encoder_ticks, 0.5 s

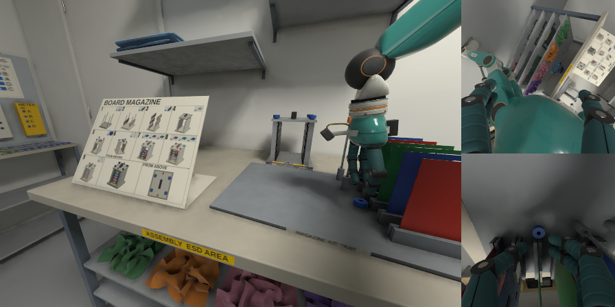R joints 40 131 -68 131 102 -55 82, 174 -503 72, -16 -7 -98, 38 -92 0, 33, tips 0 -26 145, 12 24 146, -12 24 146. L joints -53 30 52 131 -61 87 -59, 94 362 85, 40 -71 -58, 61 -27 75, 126, tips 0 75 145, 12 -74 147, -12 -74 147. Torso joints 478. Base. Head -46 16. Camera 173 -67 230, 67 -69 -28, -72 -70 0
2502,3535,1279,3543,3211,1417,2986,33,0,-26,145,12,24,146,-12,24,146,1445,2392,2641,3544,1358,3036,1376,126,0,75,145,12,-74,147,-12,-74,147,478,0,0,2048,1526,2231

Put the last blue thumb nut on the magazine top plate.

2481,3500,1265,3536,3170,1449,3014,33,0,-26,145,12,24,146,-12,24,147,1445,2392,2641,3544,1358,3036,1377,126,0,75,145,12,-74,147,-12,-74,147,478,0,0,2048,1526,2231
